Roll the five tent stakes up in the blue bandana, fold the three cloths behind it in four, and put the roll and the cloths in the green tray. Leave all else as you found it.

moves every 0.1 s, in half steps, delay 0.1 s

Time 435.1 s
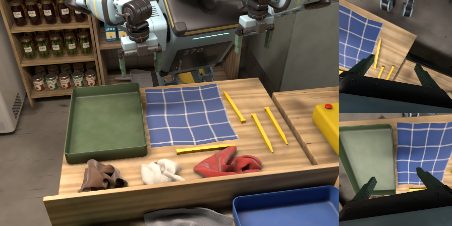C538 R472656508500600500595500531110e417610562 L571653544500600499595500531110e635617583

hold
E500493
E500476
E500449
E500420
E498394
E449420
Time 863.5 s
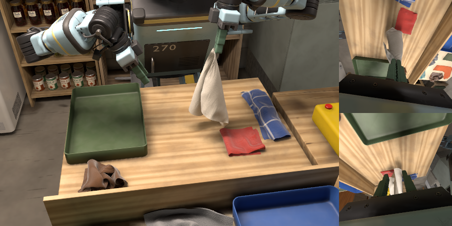C538 R477646484549587507486500599036e386629510 L531623486485598484514486402002e601603526

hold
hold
R500502500500502498500 L498498498502486502500
R500504498501502496500 L496498497505472505500
R500506498501502496500 L494498499507466505500
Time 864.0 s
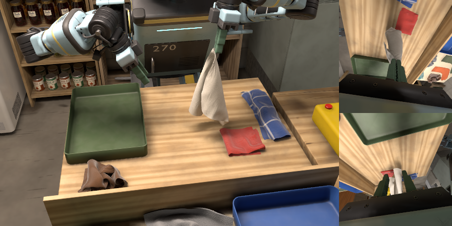C538 R477646484551586506487500599036e386630511 L531622485484598484524488404002e601602526

R502506498501502496500 L494498499507466505500
R502506500501502494500 L494498497507466505500
R502506500501502494500 L494498497507466505500
R500508498501502496500 L494498497507466505500e494488503
R500506498501502496500 L494498499507466505500
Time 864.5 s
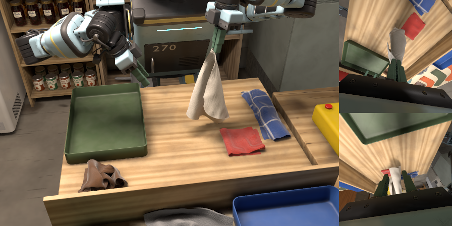C538 R477648484554584506489500599036e384632512 L529622485484598486551496414002e600601526

R502506498501502496500 L496496499507466505500
R502506498501502496500 L496498497507466505500
R500506498501502494500 L494498497507466505500
R500506498499504494500 L494498499507466505500
R500506500 L494498499507468505500
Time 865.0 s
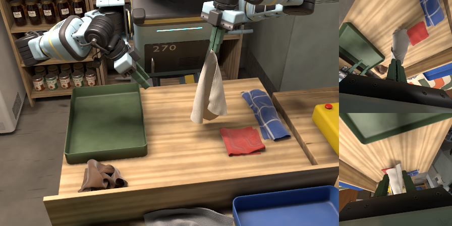C538 R478650483558581505492500600036e382634513 L528621484484598488578505437002e598599526

R502506500501502496500 L494498497507468505500
R502506498501502494500 L494498497507466505500e495486505
R500508498501502494500 L494498497507466505500
R500506498501502496500 L494496499507466505500
R502506498501502496500 L494498497507466505500
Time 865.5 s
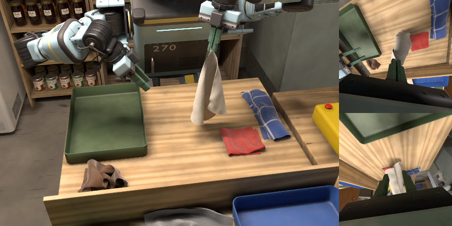C538 R478651483562579504494500600036e381636515 L526621484482598490593513465002e597596527

R502506498501502496500 L494498497507466505500
R500506498501502496500 L494498499507466505500
R500506498501502494500 L494496499508466503500
R500506500501502494500 L494498497508466503500
R502506498501502496500 L494500497506466503500
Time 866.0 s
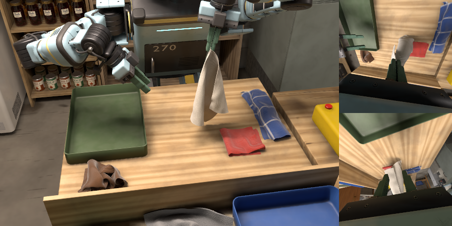C538 R478653483565576503496500600036e379638516 L525620483482598491598518498002e595595527

R502506498501502496500 L496498497506466503500e495486507
R502508498499504496500e491502509 L496496499506466503500
R500506500499504496500e491500509 L494498499506464503500
R500504498501502496500e493502507 L494498499506464503500
R500506498501502494500 L494498497508466503500
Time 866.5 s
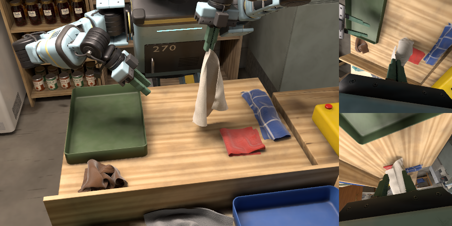C538 R479655482568573501498500600036e378638517 L523620483482598490594520528002e594592528

R502506498 L494498497507466505500
R502508498501502496500 L494502497508466503500
R502506498501502494500 L496498499506466503500
R500506498501502494500 L494498499506466503500
R500506498499502496500 L494496499506466503500
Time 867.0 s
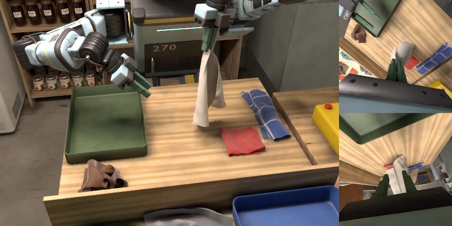C538 R479656482572570500500500600036e376640519 L522619482482598490577520560002e592590529

R500506498499502496500 L494498497506466503500
R500506498501502496500 L494498497506464503500
R500506500501502496500 L494498497508464503500
R502506500501502496500 L494498499508466503500e495506495
R502506498501502494500 L494498499506466503500
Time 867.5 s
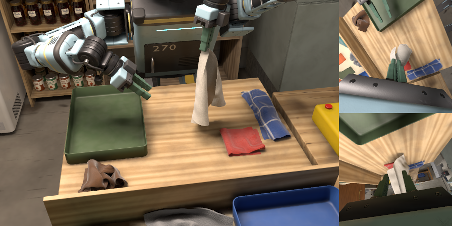C538 R479658481574567498502500600036e375642521 L520618482482598490553518583002e590589529

R500506498499502494500 L496498497506466503500
R500504498499504496500 L496498497505468505500
R500504500500502498500 L496500499504480503500
hold
hold
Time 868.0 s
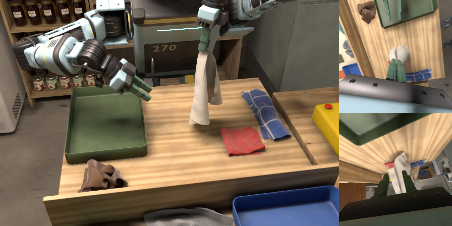C538 R479659481576564497504500600036e374643522 L519618481482598490533516593002e589588529

hold
hold
hold
hold
hold
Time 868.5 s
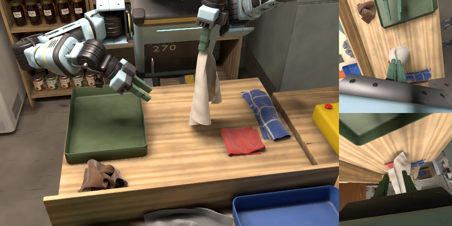C538 R479659481576564497504500600036e374643522 L519618481482598490533516593002e589588529

hold
hold
hold
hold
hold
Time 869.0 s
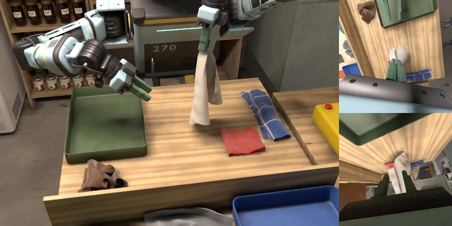C538 R479659481576564497504500600036e374643522 L519618481482598490533516593002e589588529

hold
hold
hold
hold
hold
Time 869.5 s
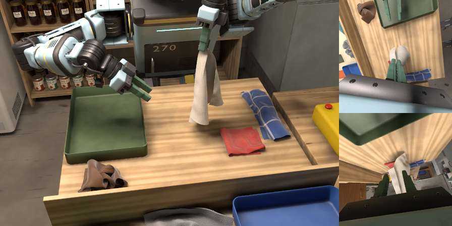C538 R479659481576564497504500600036e374643522 L519618481482598490533516593002e589588529

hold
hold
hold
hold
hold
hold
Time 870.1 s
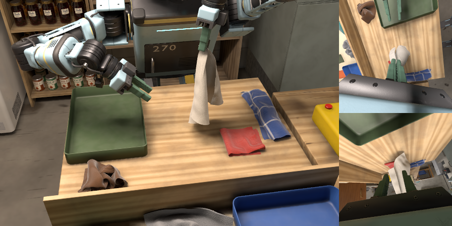C538 R479659481576564497504500600036e374643522 L519618481482598490533516593002e589588529

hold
R523508495500510498497
R547516492499518496500
R556518491499520494500
R556516491499522494500e521500477
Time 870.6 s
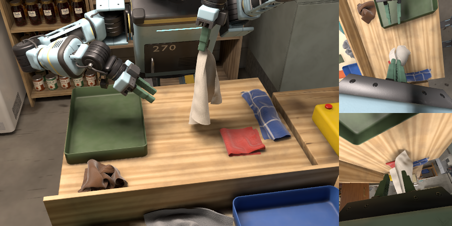C538 R486661480577563491512500599033e377644519 L519618481482598490533516593002e589588529

R554518491497522494500
R553516493497522494497
R551518493499522494500
R548518490499520496500
R540518489498512498500
